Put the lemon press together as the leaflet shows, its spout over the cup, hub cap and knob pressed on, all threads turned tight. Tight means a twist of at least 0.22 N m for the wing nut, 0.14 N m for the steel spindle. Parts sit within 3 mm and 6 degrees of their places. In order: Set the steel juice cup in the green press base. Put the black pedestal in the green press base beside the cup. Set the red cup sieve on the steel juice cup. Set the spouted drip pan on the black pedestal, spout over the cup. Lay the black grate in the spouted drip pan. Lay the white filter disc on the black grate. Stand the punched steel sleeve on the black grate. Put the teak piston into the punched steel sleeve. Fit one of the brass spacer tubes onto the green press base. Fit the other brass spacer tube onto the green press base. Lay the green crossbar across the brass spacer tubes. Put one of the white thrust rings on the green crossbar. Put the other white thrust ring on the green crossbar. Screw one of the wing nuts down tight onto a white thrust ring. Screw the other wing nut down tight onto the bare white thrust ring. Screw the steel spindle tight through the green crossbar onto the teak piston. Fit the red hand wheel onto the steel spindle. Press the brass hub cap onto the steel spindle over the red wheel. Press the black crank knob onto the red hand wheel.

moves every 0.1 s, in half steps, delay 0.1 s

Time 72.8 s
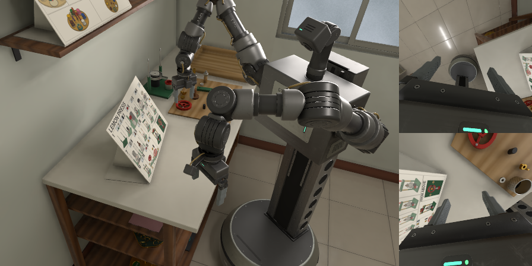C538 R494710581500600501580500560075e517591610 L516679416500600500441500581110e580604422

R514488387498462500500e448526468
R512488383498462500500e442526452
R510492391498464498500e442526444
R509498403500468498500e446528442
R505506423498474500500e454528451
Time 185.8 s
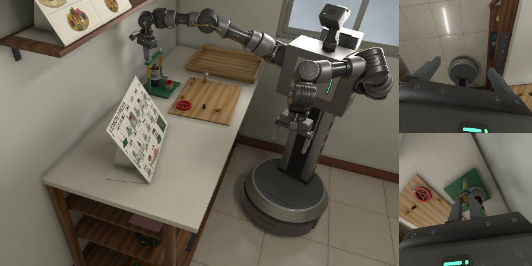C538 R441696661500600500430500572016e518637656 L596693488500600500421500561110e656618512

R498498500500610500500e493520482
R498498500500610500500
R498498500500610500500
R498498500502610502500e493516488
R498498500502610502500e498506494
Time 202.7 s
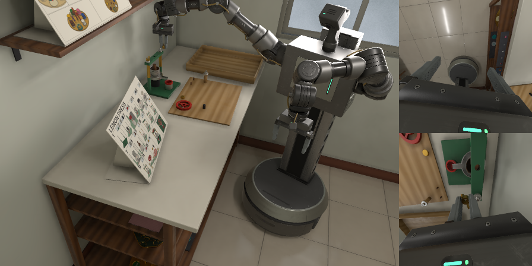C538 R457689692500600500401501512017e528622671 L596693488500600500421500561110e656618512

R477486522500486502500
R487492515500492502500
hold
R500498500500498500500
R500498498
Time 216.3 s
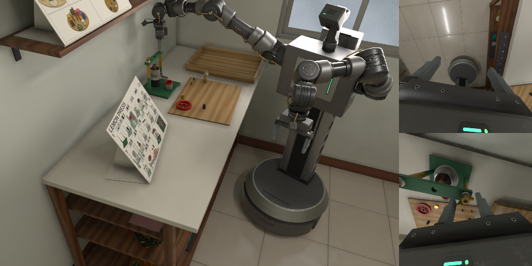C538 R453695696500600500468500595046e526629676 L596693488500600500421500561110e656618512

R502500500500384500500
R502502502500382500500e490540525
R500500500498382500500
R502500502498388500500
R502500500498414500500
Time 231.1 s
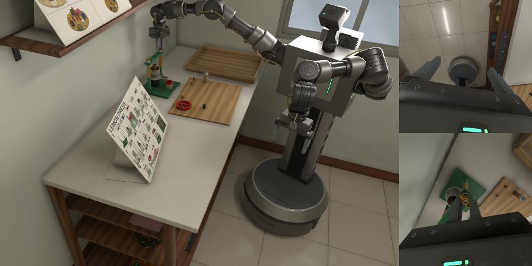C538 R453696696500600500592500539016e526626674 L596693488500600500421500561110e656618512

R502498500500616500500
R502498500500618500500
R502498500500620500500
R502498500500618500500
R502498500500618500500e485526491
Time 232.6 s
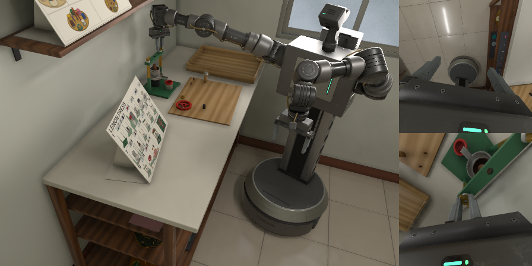C538 R453696696500600500413500451017e516647667 L596693488500600500421500561110e656618512

R502498500500516500500
hold
R500500502500502500500
hold
hold
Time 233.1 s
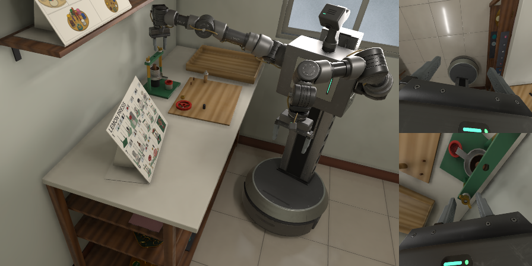C538 R453696697500600500409500458046e516648667 L596693488500600500421500561110e656618512

hold
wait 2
R500500500500458500500
R500500500500414500500
R502498498500392500500e508472505
R502498498500390500500
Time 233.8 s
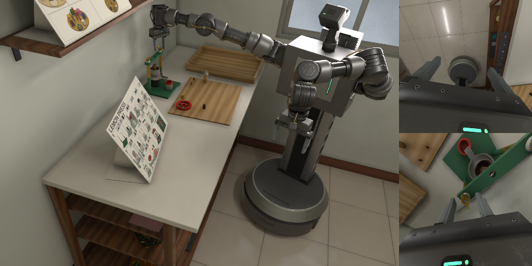C538 R453696697500600500439500421046e517644668 L596693488500600500421500561110e656618512

R500498500500392500500
R500500500500392500500
R500498500500392500500
R502498500500392500500
R502498500500392500500
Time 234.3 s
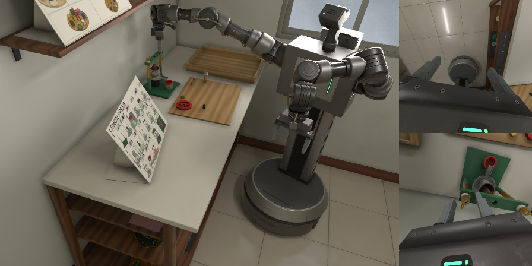C538 R453696696500600500520500402046e520637670 L596693488500600500421500561110e656618512

R500500500500392500500
R500498500500392502500
R500498500500392500500
R502498500500390500500
R502500500500394500500
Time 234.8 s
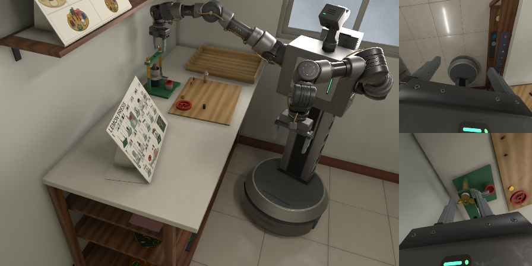C538 R453696697501600500592499460046e524630673 L596693488500600500421500561110e656618512

R500500500498392500500
R500500500498392500500
R500500500500392500500
R500498500500396502500
R502498500500420502500
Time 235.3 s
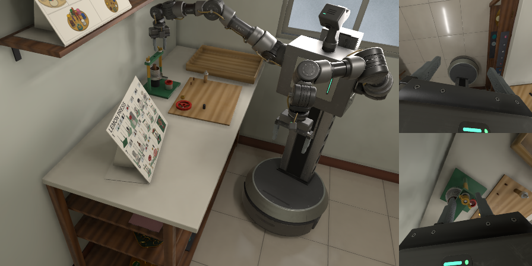C538 R453696696501600500586499551046e526627674 L596693488500600500421500561110e656618512

R502498500498446500460
R500498500498470500460
R500500502500490500460
R500500500500534500468
R500500500500576500500
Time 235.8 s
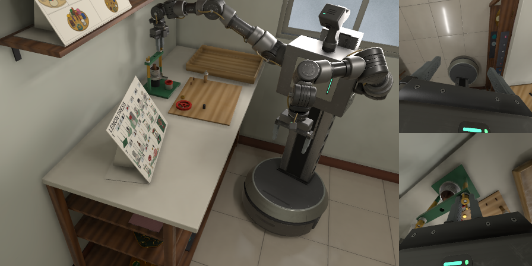C538 R453696696500600500564500576018e526626674 L596693488500600500421500561110e656618512

R500500500500598500500
R500500500500604500500
R500500500500602500500
R502500500500602500500
R502500500500604500500
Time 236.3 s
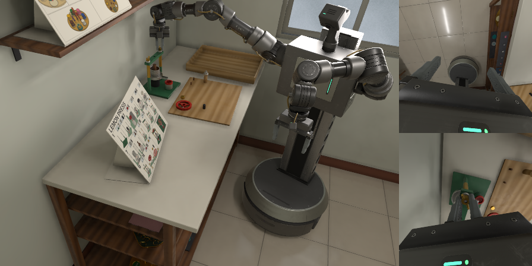C538 R453696696500600500600500493017e525628674 L596693488500600500421500561110e656618512

R502500500500604498500
R502500500500604498500
R502500500500598500500
R502500500500564500500
hold
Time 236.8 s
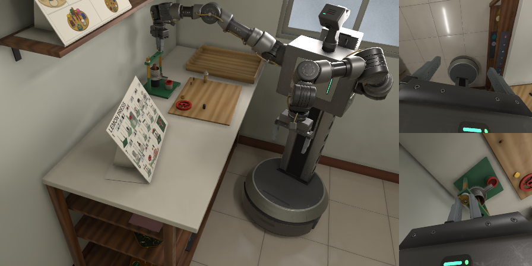C538 R453696696500600500567500426017e523632673 L596693488500600500421500561110e656618512

hold
hold
R502500500500504500517
hold
hold
hold
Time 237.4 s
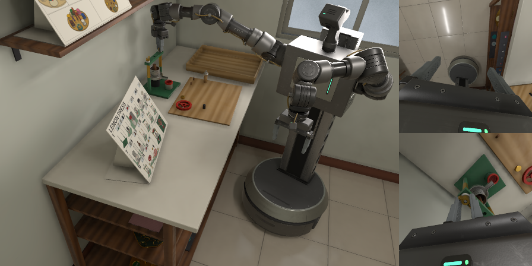C538 R454697697500600500563500422028e522633672 L596693488500600500421500561110e656618512

hold
hold
R500490500
R500472500
R500460500
R500458500
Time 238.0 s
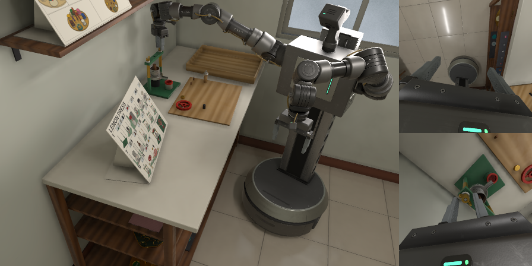C538 R453692697500600500562500422034e523632671 L596693488500600500421500561110e656618512

R508470503500498500500
R519488509502494500500
R535504516500490500500
R554512522500486500500
R572518527500484498500
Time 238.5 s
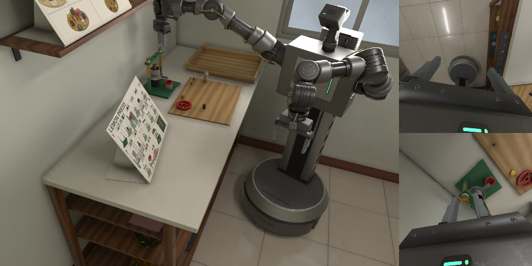C538 R458689699500600500566500425034e525627673 L596693488500600500421500561110e656618512

R588526530500478498500e574436577
R598534527500476500512e585444588
R602538519500476500500e585460590
R603542511500474500500e580472580
R600542503502474498500e575478569
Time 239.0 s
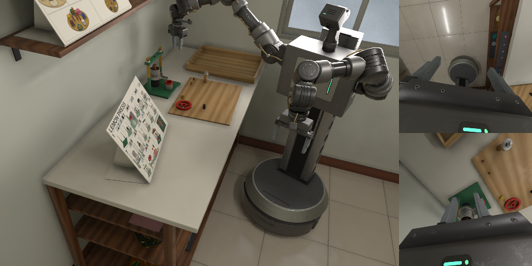C538 R483698705499600500581500441046e548612697 L596693488500600500421500561110e656618512

R602544493500474498500e572484559
R601542487500474498500
R601544481500476498500
R596544475500476498500
R588546472500478500500
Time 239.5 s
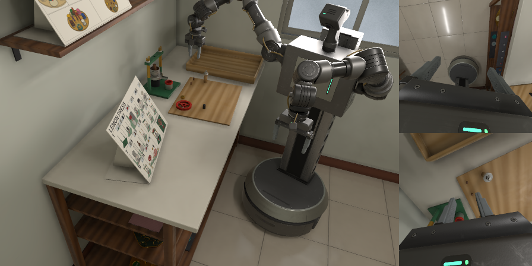C538 R508710701500600500592500460046e565609709 L596693488500600500421500561110e656618512

R576546472500480500500
R559540478500486498500
R541536483500490498500
R525528490500494498500
R512520495500496500500
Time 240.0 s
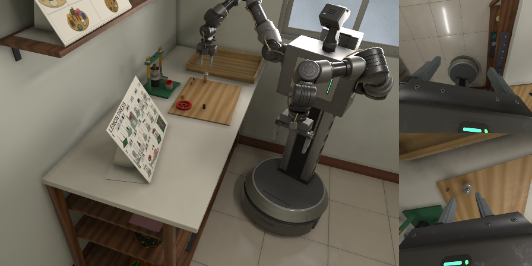C538 R522719696500600500596500471046e569611714 L596693488500600500421500561110e656618512

R504510500
hold
hold
hold
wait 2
R500522500
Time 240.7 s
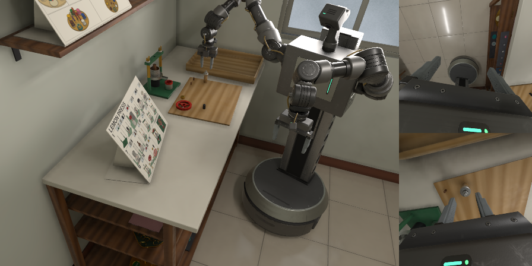C538 R523721696500600500596500472046e569612715 L596693488500600500421500561110e656618512

R500542500
R500552500
R500550502
R500536500
R500520500
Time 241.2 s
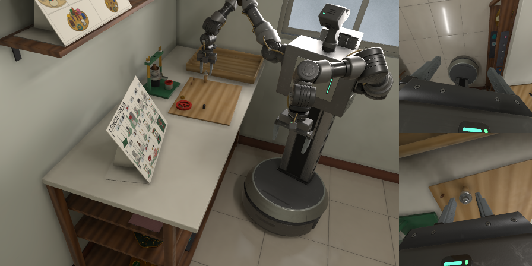C538 R522732697500600500596500472046e564618717 L596693488500600500421500561110e656618512

hold
R502502500
hold
hold
hold
R500500500498500500460
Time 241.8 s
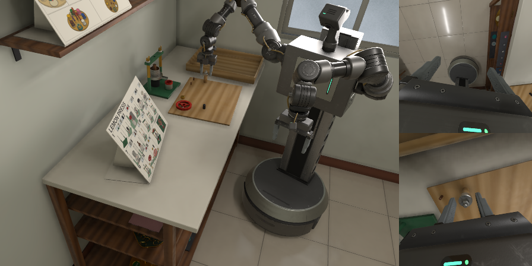C538 R523733696500600500596500472046e562620717 L596693488500600500421500561110e656618512

R500500500498500500460
R500500500500500500460
hold
hold
hold
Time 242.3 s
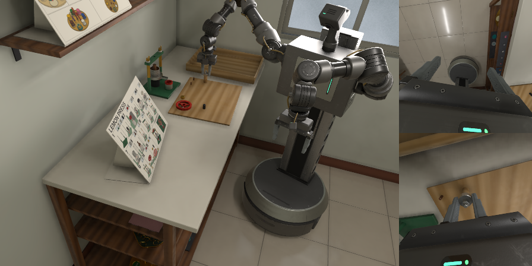C538 R522733697500600500596500472029e563620717 L596693488500600500421500561110e656618512

R500492500
R500478500
R500458500
R500438500
R496426496500498500500
R485418489500494500500
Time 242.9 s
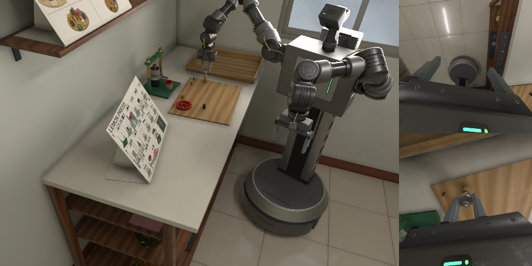C538 R522726696500600500596500472029e566615716 L596693488500600500421500561110e656618512

R467424480500488500500
R450438474500484500500
R433458467500478500500
R419474462500472500500
R407482461498466500500e432502445
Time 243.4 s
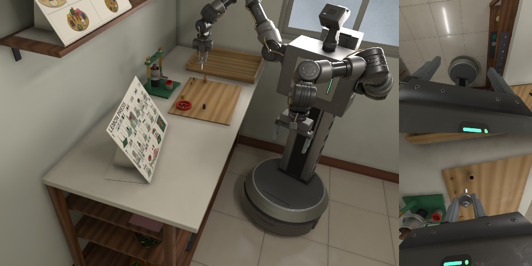C538 R513709691500600500599500483029e566607708 L596693488500600500421500561110e656618512

R403484463498464502500
R401476467500464502500
R402466473500464502500
R404458481500464502500
R405450485500464502500
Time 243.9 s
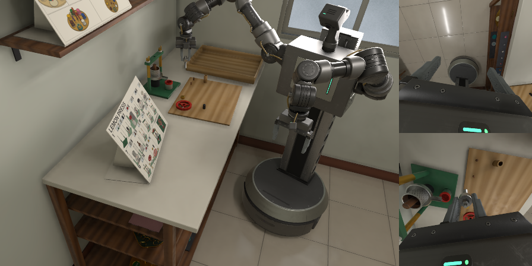C538 R489704683501600500599499514029e549608692 L596693488500600500421500561110e656618512

R409444491500464502500
R409438494500464502500
R414438498500466502500
R418442502500468500500
R426452505500470500500
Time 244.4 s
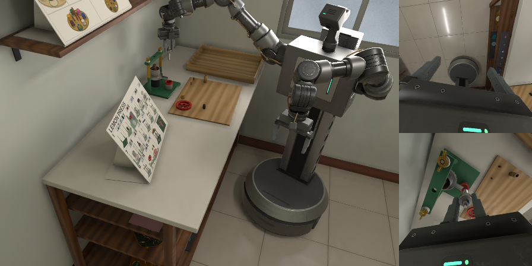C538 R463688680501600500589500546029e532614668 L596693488500600500421500561110e656618512

R436468507500474502500
R450484506500480502500
R466498504500486502500
R482504503
R494508502
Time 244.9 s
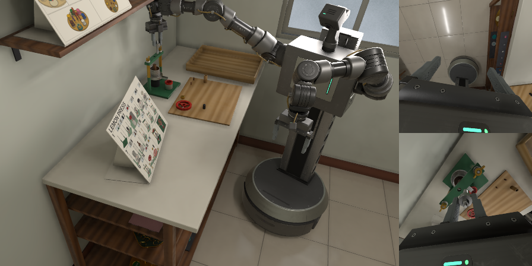C538 R450683681501600500578499562029e524626663 L596693488500600500421500561110e656618512

R500506500
hold
hold
hold
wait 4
R491498491
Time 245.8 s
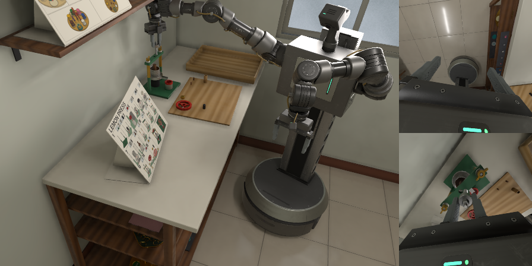C538 R450684682500600500578500562029e524626664 L596693488500600500421500561110e656618512

R483498483
R485504483
R491510491
R498512496
R502510500
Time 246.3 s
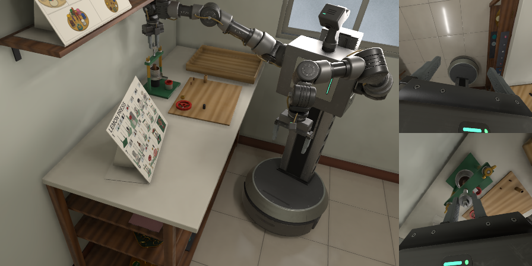C538 R447686679500600500578500562029e521630662 L596693488500600500421500561110e656618512

R502516502
R500524500
R500532500
R500536500
R502528500
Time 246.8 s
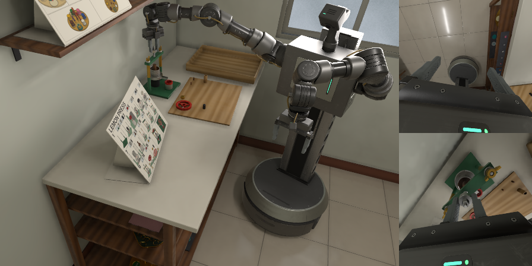C538 R447693679500600500578500562029e521631663 L596693488500600500421500561110e656618512

R502516500
hold
R500502500
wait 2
R500502500500544500500
R500502500500590500500
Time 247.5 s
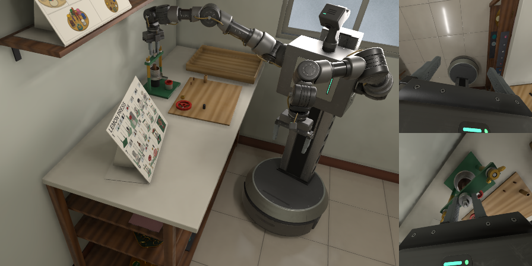C538 R447695679500600500578500562029e521632663 L596693488500600500421500561110e656618512

R500502500500616500500
R500502500500618500500
R500502500500620500500
R500502500500618500500
R500502500500620500500e491522493
